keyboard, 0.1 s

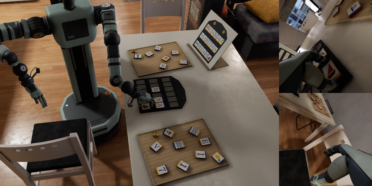R -537 1039 912, 0 100 0, 68 0 -73, 66, tips 13 0 105, 20 79 105, 5 79 105, -8 34 56. L 42 1145 972, 5 100 7, -99 6 -14, 51, tips 12 -8 105, 20 -72 106, 5 -72 105, -8 -36 46. Base. Camera 1170, 0 73 69, 100 0 0

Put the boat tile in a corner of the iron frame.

L> f1 w1 k1 j1 x15 thumb 0 2 0
